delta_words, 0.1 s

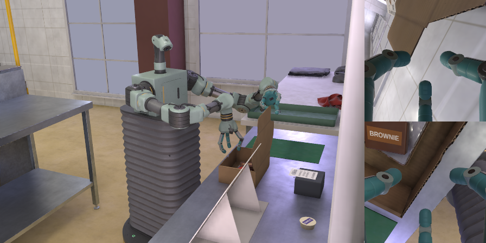R 218 741 1774, 12 99 -6, -89 14 43, 66, tips 0 -40 146, 36 21 146, -36 21 146. L 429 544 1793, -10 24 -96, 56 82 15, 42, tips 0 29 146, 25 -15 147, -25 -15 147. Base. Camera 846, -1 32 95, 100 3 0

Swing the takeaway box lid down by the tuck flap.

R down 25 close 8t500505500i497498500m503498500 L right 0 close 1t500499500i500500500m500500500 B500500500
